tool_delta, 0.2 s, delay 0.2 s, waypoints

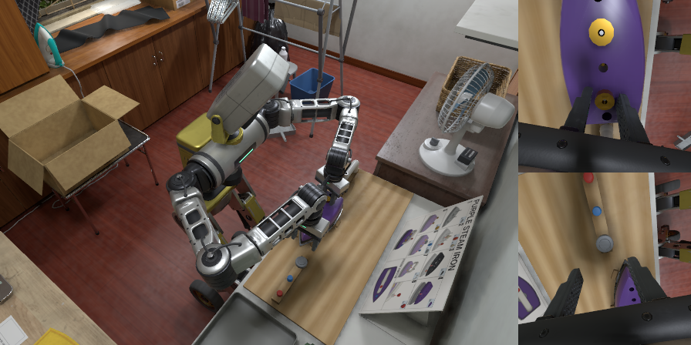R 133 895 545, 0 100 0, -81 0 59, 60. L 244 971 766, 0 100 0, -63 0 78, 32. Base. Camera 1065, 0 74 68, 100 0 0

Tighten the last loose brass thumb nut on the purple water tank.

R500500500 L500500499500500495500 B499500500
